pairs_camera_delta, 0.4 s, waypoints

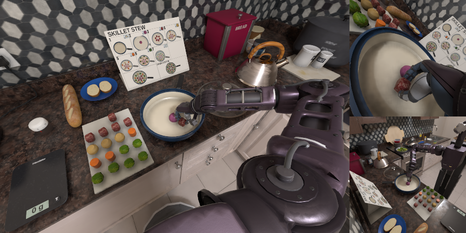R 35 16 632, 0 62 78, -76 -51 40, 28, tips 12 18 104, 20 58 105, 5 59 105, -9 36 47, -18 35 43. Base. Camera 541, 0 -62 -79

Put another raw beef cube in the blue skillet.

position x=+1 y=-9 z=-12 grip=+4 thumb thumb_x=+0 thumb_y=-1 thumb_z=+0 index index_x=+0 index_y=+3 index_z=+0 middle middle_x=+0 middle_y=+2 middle_z=+0 ring ring_x=+0 ring_y=-1 ring_z=+3 little little_x=+1 little_y=-2 little_z=+3
